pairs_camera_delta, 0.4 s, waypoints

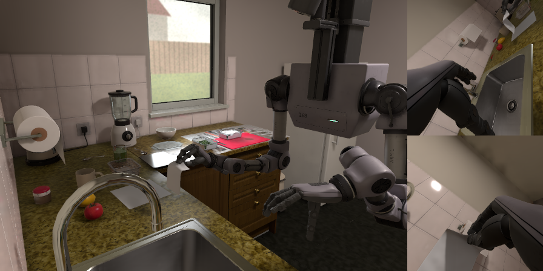R -87 101 1017, -79 36 -49, -18 -91 -39, 0, tips 15 39 125, 21 51 126, 5 49 126, -11 40 62, -27 38 57. L 209 215 662, -48 87 4, 86 48 -16, 96, tips 15 12 123, 26 -105 124, 5 -106 125, -16 -106 122, -40 -102 103. Base. Camera 570, 0 -96 -27

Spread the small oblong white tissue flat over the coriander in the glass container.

R: position x=-2 y=-3 z=-2 rotation rx=-0.3 ry=+0.0 rz=+0.2 thumb thumb_x=+0 thumb_y=+6 thumb_z=-2 index index_x=-1 index_y=-4 index_z=-2 middle middle_x=+0 middle_y=-2 middle_z=-1 ring ring_x=+0 ring_y=+0 ring_z=+1 little little_x=+0 little_y=+0 little_z=+1 | L: position x=+0 y=+0 z=+0 thumb thumb_x=+0 thumb_y=+0 thumb_z=+0 index index_x=+0 index_y=+0 index_z=+0 middle middle_x=+0 middle_y=+0 middle_z=+0 | base forward=+0 left=+0 turn_left=+0.0
